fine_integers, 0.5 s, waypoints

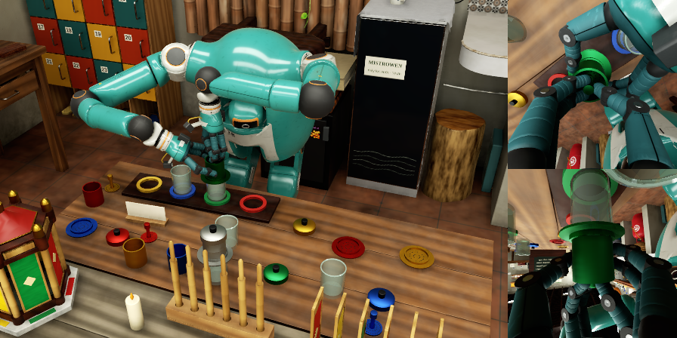R 370 -9 886, -22 82 -54, -97 -26 0, 48, tips 0 -32 145, 12 33 146, -12 32 146. L 366 -10 922, 0 -1 -100, -64 -77 1, 2, tips 0 9 144, 12 -10 146, -12 -11 145. Base. Camera 1580 525 1723, -80 -27 -54, -31 95 -2
37049,-948,88636,-18504,14192,10148,4767,0,-3239,14499,1151,3297,14630,-1151,3180,14642,36610,-1023,92206,29479,-10665,31,216,0,851,14435,1151,-1042,14592,-1152,-1109,14484,0,0,0

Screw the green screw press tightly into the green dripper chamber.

36962,-978,88524,-18530,14165,10145,3317,0,-172,13418,1151,855,13956,-1151,706,13948,36573,-609,92194,19477,-24545,117,0,0,-1618,12866,1151,1244,13407,-1152,465,13713,-1,0,0
